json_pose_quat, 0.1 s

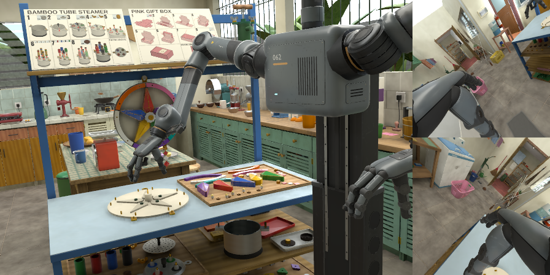R 419 -423 1029, 0 0 -100, 100 0 0, 96, tips 17 -13 122, 29 106 123, 6 107 125, -13 40 67. L 297 367 1084, 18 -10 -98, -86 47 -21, 96, tips 17 13 122, 29 -106 123, 6 -107 125, -18 -107 121. Base. Camera 967 772 1381, -55 -82 -18, -82 57 -7
{"right": {"position": [0.419, -0.423, 1.029], "rotation": [0.001, 0.707, 0.707, 0.001], "gripper": 0.096, "thumb": [0.017, -0.013, 0.122], "index": [0.029, 0.106, 0.123], "middle": [0.006, 0.107, 0.125], "ring": [-0.013, 0.040, 0.067]}, "left": {"position": [0.297, 0.367, 1.084], "rotation": [0.053, -0.507, 0.856, -0.089], "gripper": 0.096, "thumb": [0.017, 0.013, 0.122], "index": [0.029, -0.106, 0.123], "middle": [0.006, -0.107, 0.125], "ring": [-0.018, -0.107, 0.121]}, "base": [0.000, 0.000, 0.000]}

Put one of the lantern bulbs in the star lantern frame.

{"right": {"position": [0.422, -0.423, 1.028], "rotation": [-0.001, 0.707, 0.707, 0.000]}, "left": {"position": [0.300, 0.367, 1.083], "rotation": [0.051, -0.507, 0.856, -0.087]}, "base": [-0.003, 0.000, -0.002]}
